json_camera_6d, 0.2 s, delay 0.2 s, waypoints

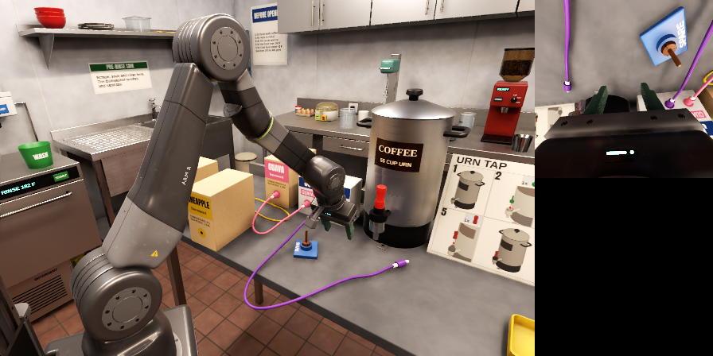R 203 149 852, 30 69 66, -77 -23 60, 60. Camera 1396, -4 -92 -38
{"arm": {"position": [0.203, 0.149, 0.852], "rotation": [-0.564, 0.688, -0.457, -0.768, -0.233, 0.596], "gripper": 0.060}}

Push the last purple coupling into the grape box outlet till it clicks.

{"arm": {"position": [0.265, 0.187, 0.770], "rotation": [-0.569, 0.703, -0.426, -0.746, -0.224, 0.627], "gripper": 0.065}}
